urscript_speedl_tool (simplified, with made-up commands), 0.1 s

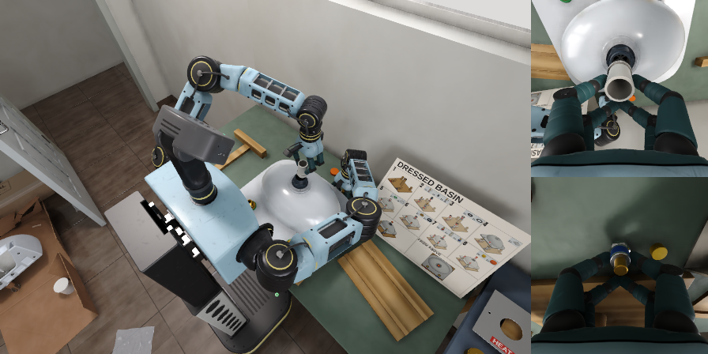R 246 983 596, -11 99 -9, 63 0 -78, 18, tips 19 -16 130, 19 18 131, -19 6 127, -19 -4 126. L 89 696 545, 0 100 0, -55 0 84, 25, tips 19 21 130, 19 -21 130, -19 -5 126, -19 6 127. Base. Camera 1013, -6 81 58, 100 7 0

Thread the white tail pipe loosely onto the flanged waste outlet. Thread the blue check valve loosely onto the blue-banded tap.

right: speedl(in_tool([0.000, 0.000, 0.000, 0.00, 0.00, 0.00]), a=5)
right: rq_move(249)
right: set_thumb([0.000, 0.000, 0.000])
right: set_index([0.000, 0.000, 0.000])
right: set_middle([0.000, 0.000, 0.000])
right: set_ring([0.000, 0.000, 0.000])
left: speedl(in_tool([0.005, 0.003, 0.027, 0.00, -0.01, -0.06]), a=5)
left: rq_move(233)
left: set_thumb([0.000, 0.000, 0.000])
left: set_index([0.000, 0.000, 0.000])
left: set_middle([0.000, 0.000, 0.000])
left: set_ring([0.000, 0.000, 0.000])
set_base([0.000, 0.000, 0.00])
